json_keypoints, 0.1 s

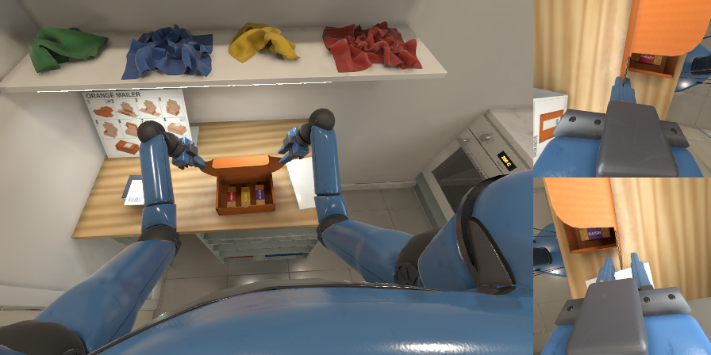R 572 -178 200, 19 42 -89, 98 -11 16, 32. L 610 126 181, 4 -44 -90, -99 12 -10, 2. Base. Camera 98 -13 854, 51 -11 -85, -21 -98 0
{"right": {"points": [549.0, -228.0, 306.9, 546.6, -174.8, 196.3, 597.2, -180.7, 204.4]}, "left": {"points": [605.1, 178.6, 289.1, 599.1, 127.2, 180.3, 620.8, 124.6, 182.5]}, "base": [0.0, 0.0, 0.000]}

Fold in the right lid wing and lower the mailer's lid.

{"right": {"points": [556.7, -220.2, 289.6, 564.5, -168.7, 181.1, 584.2, -171.2, 183.1]}, "left": {"points": [605.3, 178.4, 287.4, 599.6, 126.2, 179.0, 619.4, 123.8, 181.0]}, "base": [0.0, 0.1, 0.000]}
